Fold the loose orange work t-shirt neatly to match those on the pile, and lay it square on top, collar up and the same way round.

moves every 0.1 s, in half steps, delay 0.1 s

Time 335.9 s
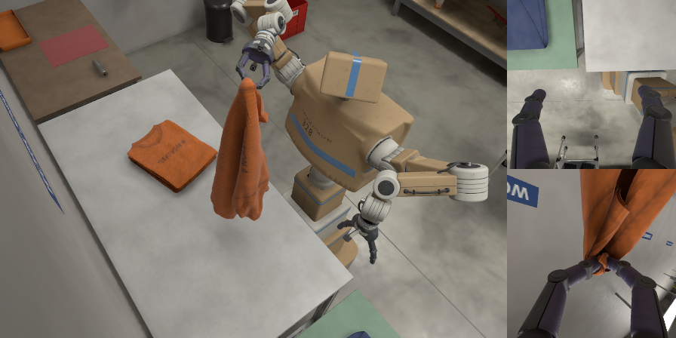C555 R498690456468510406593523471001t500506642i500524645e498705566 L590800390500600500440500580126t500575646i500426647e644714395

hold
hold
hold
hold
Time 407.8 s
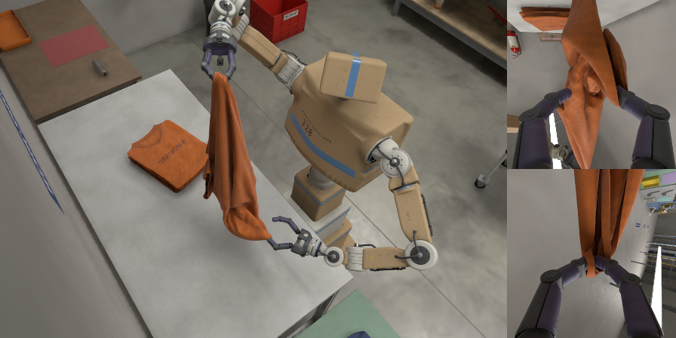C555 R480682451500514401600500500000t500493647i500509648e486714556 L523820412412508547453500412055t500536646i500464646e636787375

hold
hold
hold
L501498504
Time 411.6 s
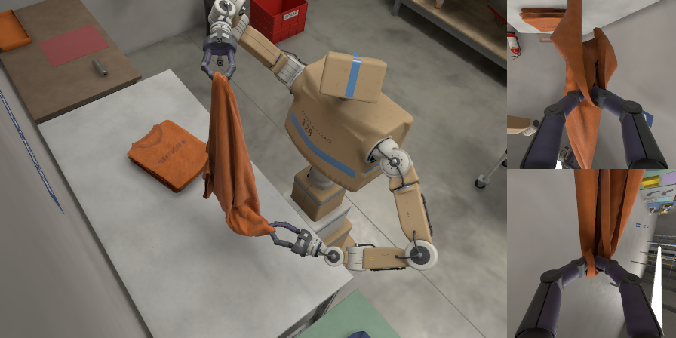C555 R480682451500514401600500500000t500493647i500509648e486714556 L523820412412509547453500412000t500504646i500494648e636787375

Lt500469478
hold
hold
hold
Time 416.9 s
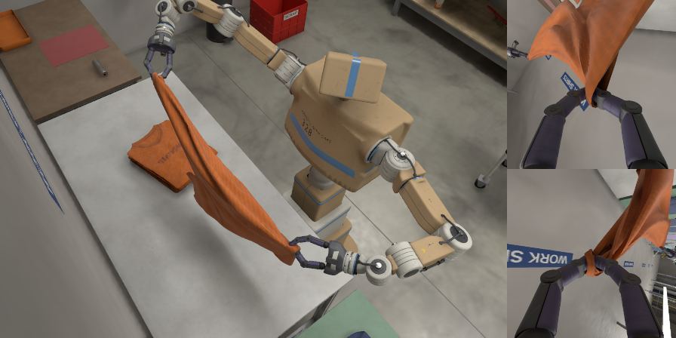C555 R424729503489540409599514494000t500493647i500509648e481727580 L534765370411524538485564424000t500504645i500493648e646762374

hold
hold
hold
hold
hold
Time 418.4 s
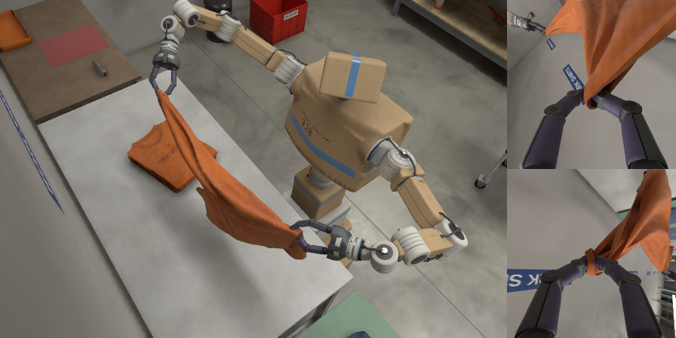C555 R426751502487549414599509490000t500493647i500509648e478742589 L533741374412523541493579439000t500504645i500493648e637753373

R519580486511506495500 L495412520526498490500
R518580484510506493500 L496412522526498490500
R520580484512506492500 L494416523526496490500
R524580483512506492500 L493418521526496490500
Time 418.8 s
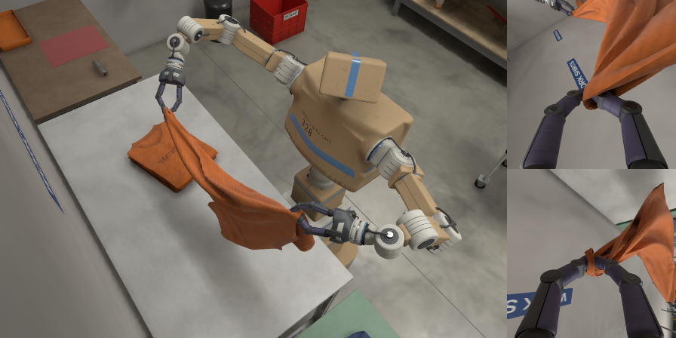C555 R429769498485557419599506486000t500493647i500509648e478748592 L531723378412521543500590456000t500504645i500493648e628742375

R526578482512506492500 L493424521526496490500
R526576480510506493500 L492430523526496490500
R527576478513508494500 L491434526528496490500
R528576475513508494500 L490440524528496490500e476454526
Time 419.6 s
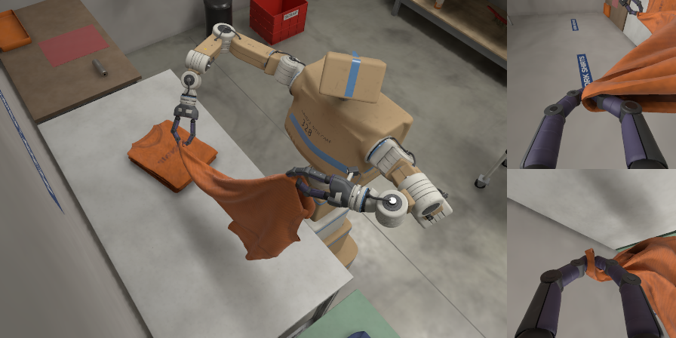C555 R440803488484571432597500478000t500493647i500509648e474753586 L526698387413517546515598491000t500504645i500493648e618723384

R541568468506496500500 L487464529e479470523
R545564467506496498500 L487466529e480472524
R550560463506496498500 L489468526e480474524
R552556462506498498500 L489470526e480476524
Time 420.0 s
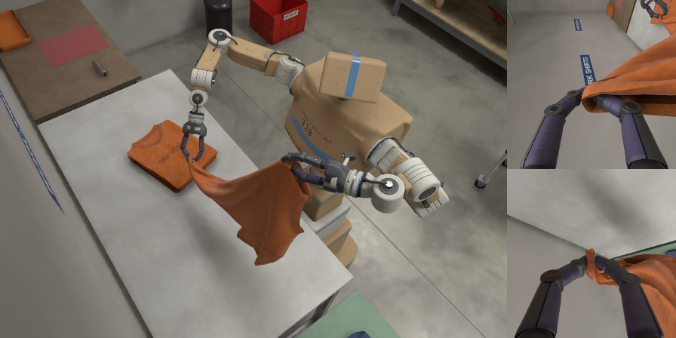C555 R450820480488575435598500481000t500493647i500509648e470757578 L523690393413517546515599491000t500504645i500493648e614717389

R553554460506498500500 L487474527e481478520
R553552460504498501500 L487476527e483482519
R556550457504496499500 L487478527e482484518
R558548456506498498500 L489480528e484488515
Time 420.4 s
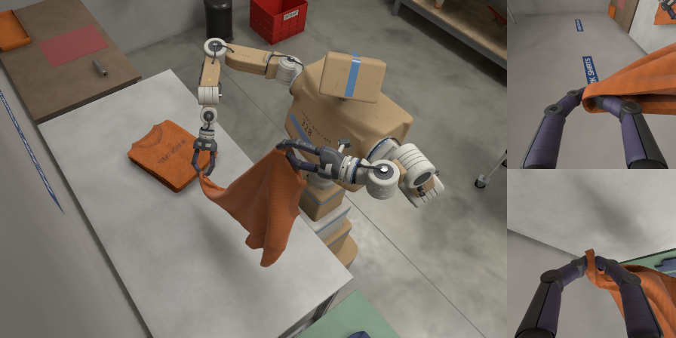C555 R459830472489578438598500482000t500493647i500509648e467760567 L520686397413517546515599491000t500504645i500493648e611713393

R558544456506498498500 L487484529e481490514
R562544455506496498500 L487486529e485492513
R560542454504496501500 L487488529e486494510
R560540454504498501500 L489490528e488496508
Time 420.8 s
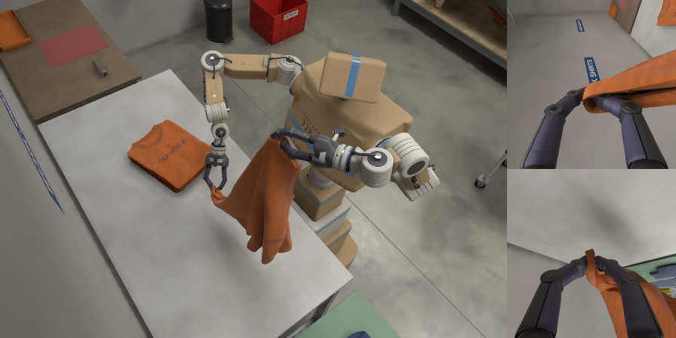C555 R472840462491580441599499485000t500493647i500509648e466764552 L516683403413517546515599491000t500504645i500493648e608712396

R552530462504498499500 L490494524e488500501
R538520474 L493496519e491502498
R520508488
R508500498500500500500
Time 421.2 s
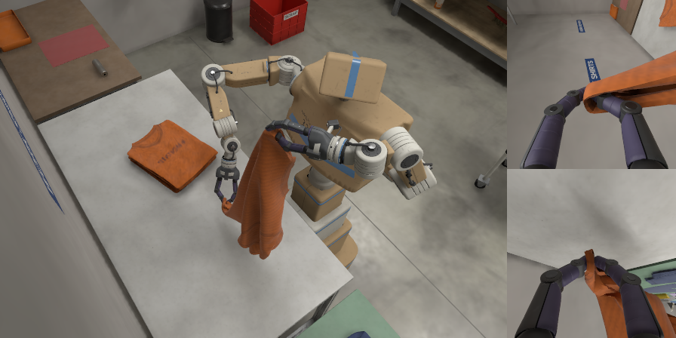C555 R481847455492582443599500486000t500493647i500509648e468768542 L514682406413517546515599491000t500504645i500493648e607712396

hold
R501496502
hold
hold
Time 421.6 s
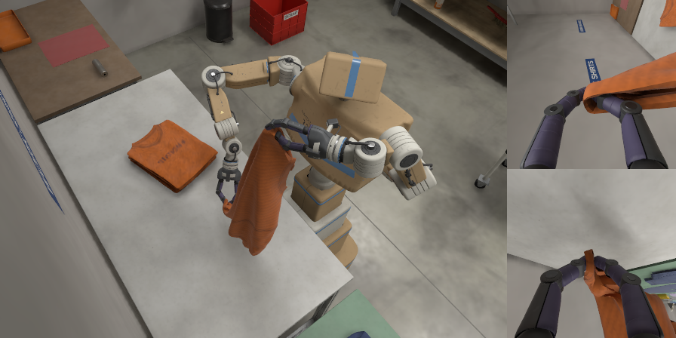C555 R481847454492582443599500486000t500493647i500509648e468767542 L514682406413517546514599492000t500504645i500493648e607712396

L504500505
hold
hold
hold
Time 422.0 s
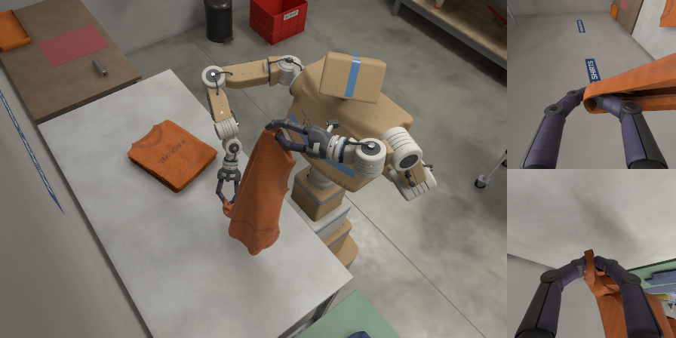C555 R481847454492582443599500486000t500493647i500509648e468767542 L514682407413517546515599492000t500504645i500493648e607712395

R500498500
hold
hold
hold
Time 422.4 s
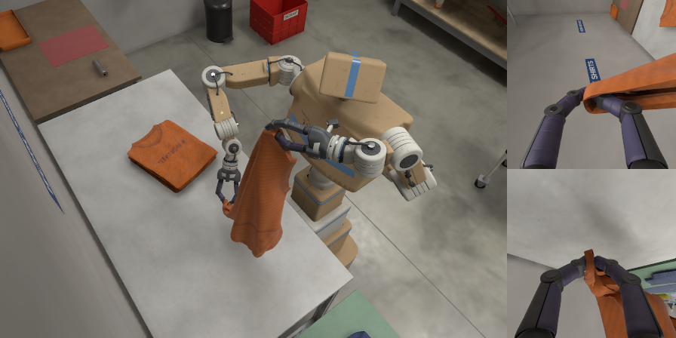C555 R481847454492582443599500486000t500493647i500509648e468768542 L514682407413517546514599492000t500504645i500493648e607712395

R503496503
hold
hold
hold
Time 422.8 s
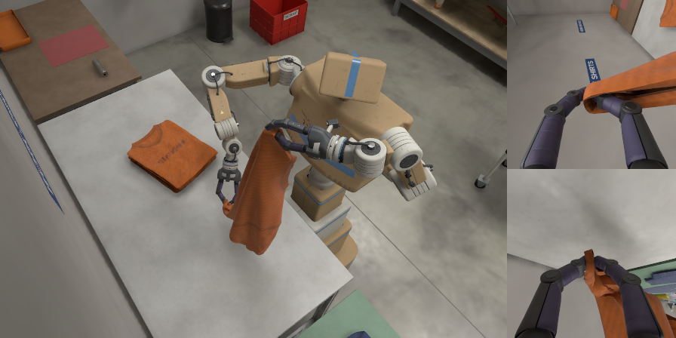C555 R481847454492582443599500486000t500493647i500509648e468767542 L514682407413517546514599492000t500504645i500493648e607712395

hold
hold
hold
hold
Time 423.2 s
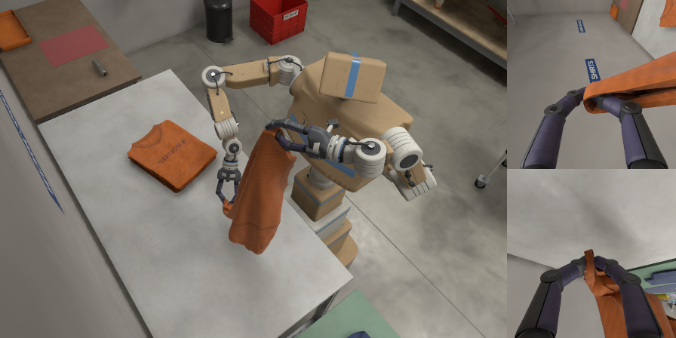C555 R481847454492582443599500486000t500493647i500509648e468767542 L514682407413517546514599492000t500504645i500493648e607712395

hold
hold
hold
hold
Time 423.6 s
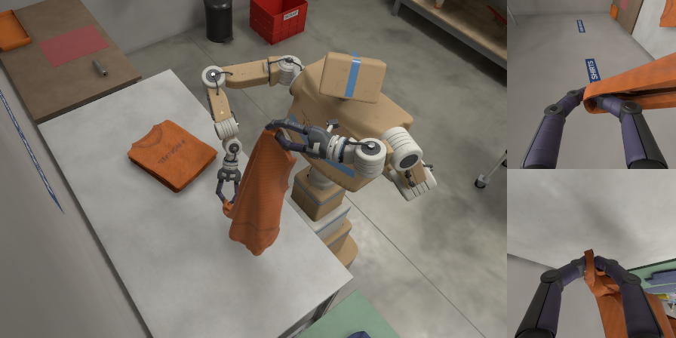C555 R481847454492582443599500486000t500493647i500509648e468767542 L514682407413517546514599492000t500504645i500493648e607712395

hold
hold
hold
hold
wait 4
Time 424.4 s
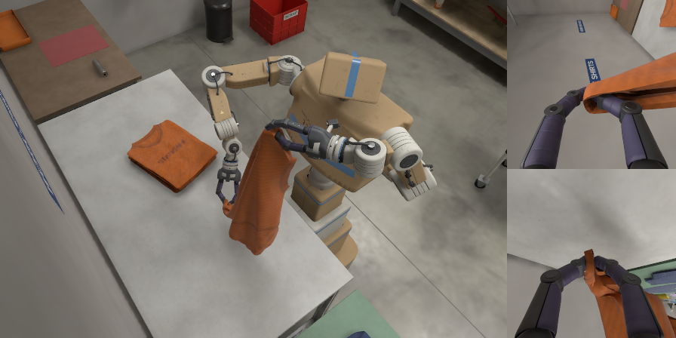C555 R481847454492582443599500486000t500493647i500509648e468767542 L514682407413517546514599492000t500504645i500493648e607712395

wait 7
Rt500531479i500455466
Rt500511491i500477485
Rt500483499i500511498
Rt500472500i500526499
Rt500470500i500531500
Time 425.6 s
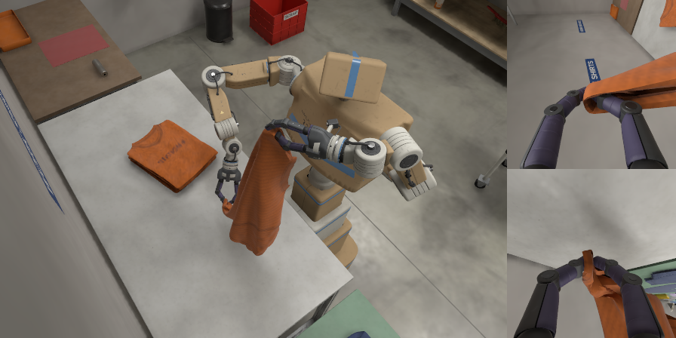C555 R481847454492582443599500486009t500485645i500511645e468767542 L514682407413517546514599492000t500504645i500493648e607712395

Rt500483500i500521501
Rt500496500i500508500
Ri500501500
hold
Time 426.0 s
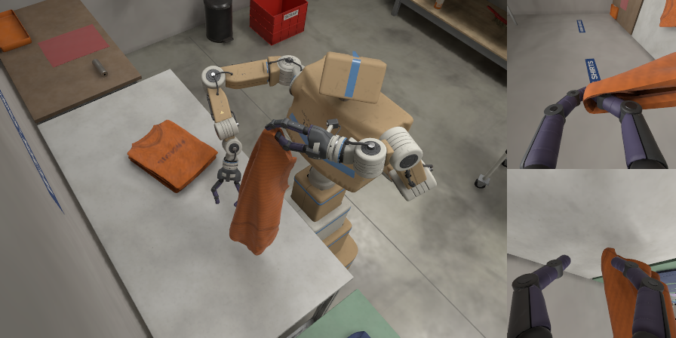C555 R481847454492582443599500486057t500463646i500536647e468767542 L514682407413517546514599492000t500504645i500493648e607712395

hold
hold
hold
hold
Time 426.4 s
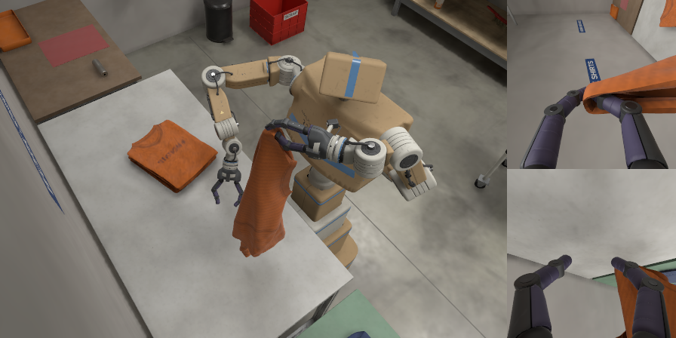C555 R481847454492582443599500486056t500464646i500536646e468767542 L514682407413517546514599492000t500504645i500493648e607712395

hold
hold
R499494517
R499490534
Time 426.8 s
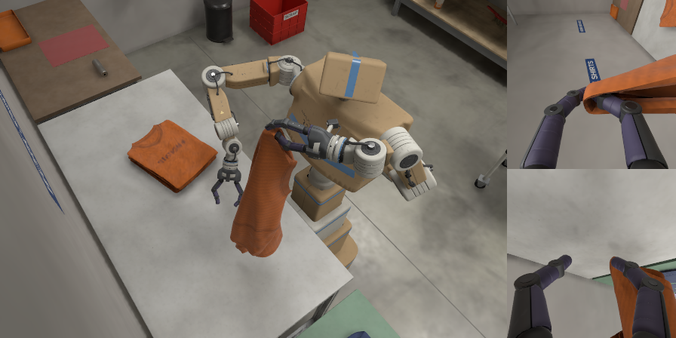C555 R481847455492582443599500486056t500464646i500536646e467767543 L514682407413517546514599492000t500504645i500493648e607712395

R510478549
R522468554
R532464545496498501500
R538466531490494501500
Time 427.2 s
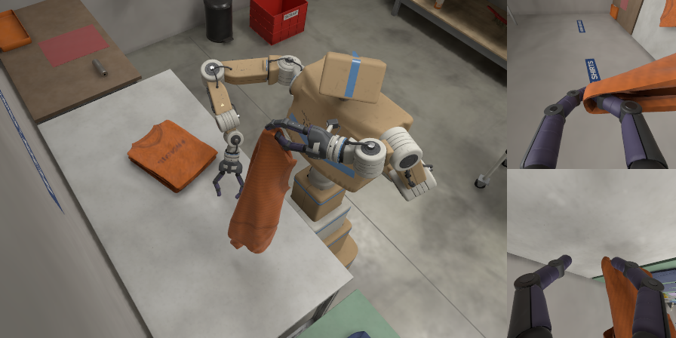C555 R483842464492581442599500486056t500464646i500536646e466764552 L514682407413517546514599491000t500504645i500493648e607712395

R538472516481490499500
R537476504475488499500
R542478494471488500500
R546476487469488501500
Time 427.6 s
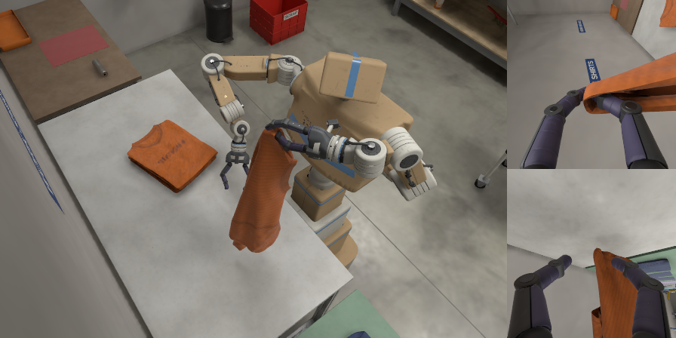C555 R493836466497570429600498494056t500464646i500536646e467769562 L514682407413517546514599491000t500504645i500493648e607712395

R553474481469488501500
R555474474469488501500
R558474469469488501500e509550502
R561474466471488500500e510554493
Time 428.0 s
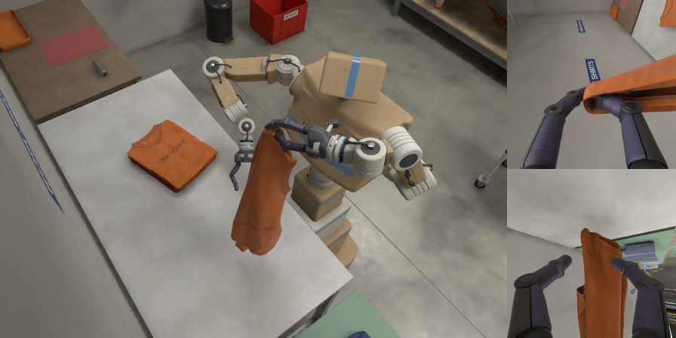C555 R502831461502556417600498502056t500464646i500536646e468780565 L514682407413517546515599491000t500504645i500493648e607712396

R561474466471488500500e514556484
R559474467473490499500e515558481
R548480472479492500500
R536484479484494501500
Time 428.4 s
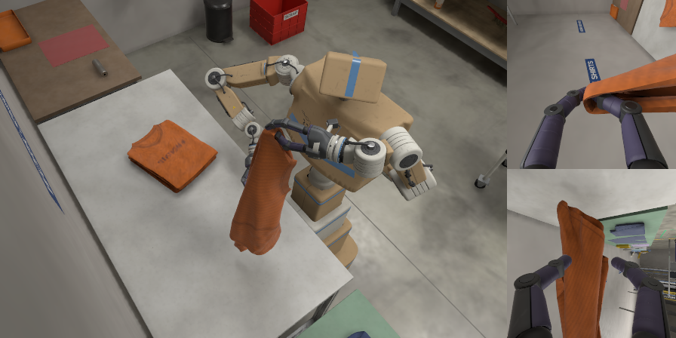C555 R515826454509540409599499510056t500464646i500536646e471790561 L514682407413517546515599492000t500504645i500493648e607712396

R520490490
hold
hold
R502498501
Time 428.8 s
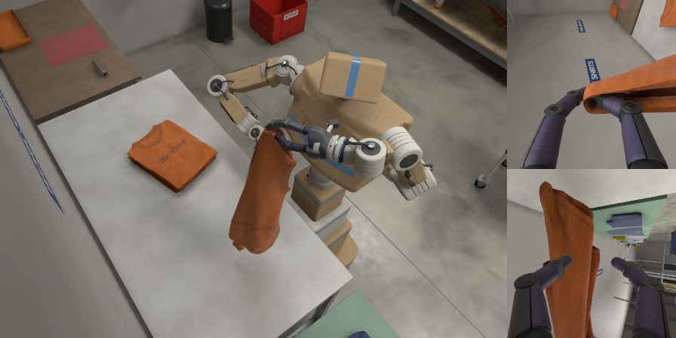C555 R518824451511535407599500512056t500464646i500536646e472793560 L514682407413517546514599491000t500504645i500493648e607712396

hold
hold
hold
hold
hold
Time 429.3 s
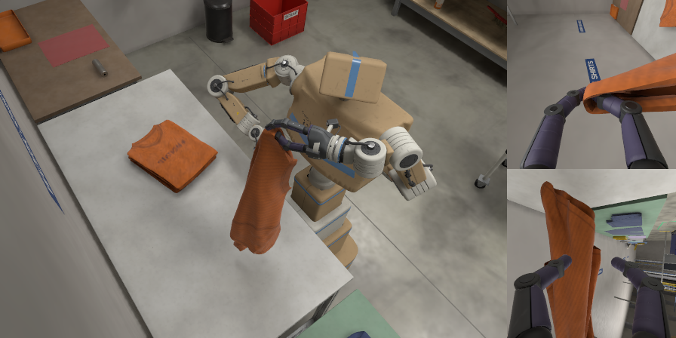C555 R518824451511535407599500512056t500464646i500536646e472793560 L514682407413517546514599492000t500504645i500493648e607712396

hold
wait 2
L495500505502496499500
R501500502498502501500 L490500509502490499500
R499502502498504501500 L484502511500484500500
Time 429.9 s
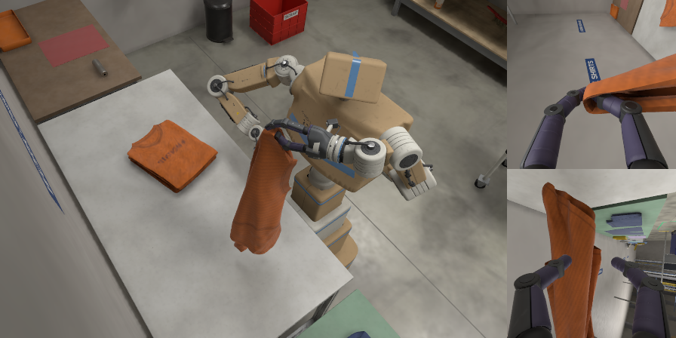C555 R518824451511535407599500512056t500464646i500536646e473794560 L513682407412517544515599492000t500504645i500493648e607713395

R497502503498506501500 L480502512500480500500
R497504503498506499500 L477500513500478500500
R497504503496506499500 L475500513500476500500
R495504504496506501500 L475502515500476500500
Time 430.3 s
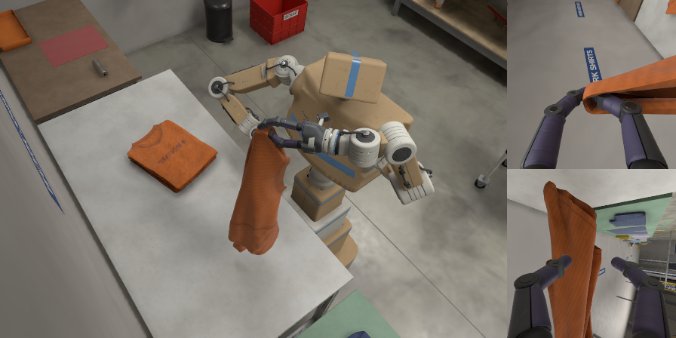C555 R517826451507533406600500507056t500464646i500536646e474797561 L507683408406517529517598495000t500504645i500493648e606715394

R497502503498506501500 L477502515500476500500
R497502503498506501500 L477502513501476502500
R497502503496506501500 L477502513501478502500
R497504503496506501500 L477502513500478500500
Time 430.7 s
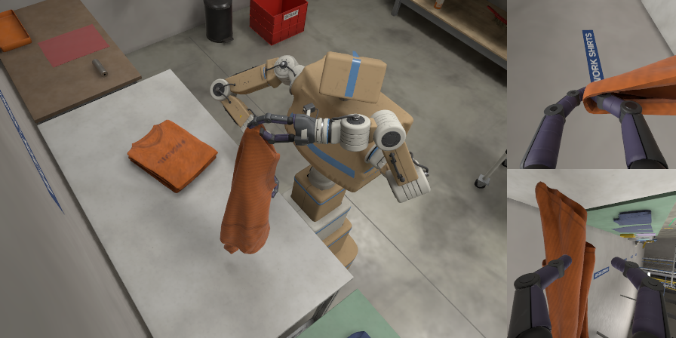C555 R516826452503531405600501504056t500464646i500536646e476801562 L502684410402517514517599498000t500504645i500493648e603714395

R497504503498506499500 L477500513500476500500
R499504502498508499500 L477502513500476500500
R499502502498508501500 L475502513500476500500
R496502501496506501500 L475502513500476500500
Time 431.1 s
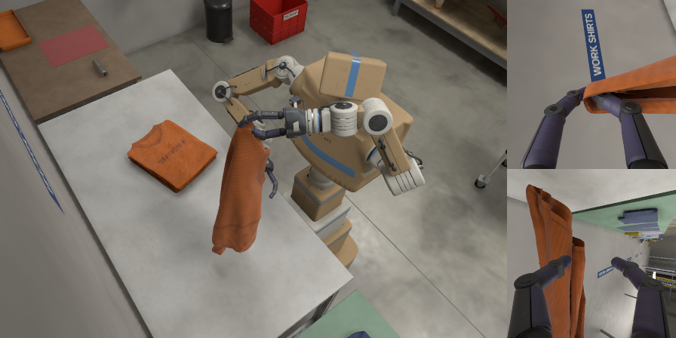C555 R514828452498530404600500498056t500464646i500536646e478804562 L496685412402517496517598501000t500504645i500493648e599711401

R496502501496506501500 L477502513498478501500
R499502502496506501500 L477502513498476501500
R499502502498506499500 L476502511501476502500
R496502501498506499500 L477502513501476502500
